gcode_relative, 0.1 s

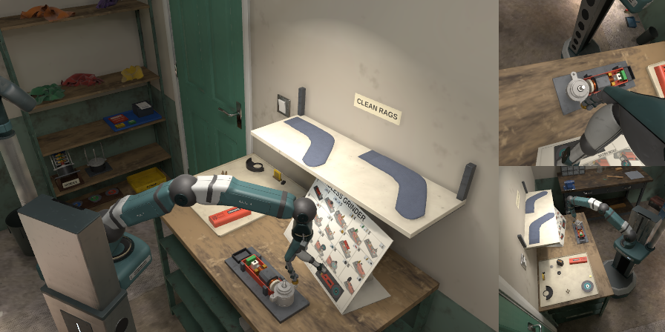R 219 -656 131, 1 -60 -80, -1 80 -60, 96, tips 15 -12 123, 21 106 124, 4 106 126. Base. Camera -700 -923 1139, 75 38 -54, 44 -90 -2

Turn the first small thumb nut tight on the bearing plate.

G91 G1 X0.6 Y0.8 Z-2.7
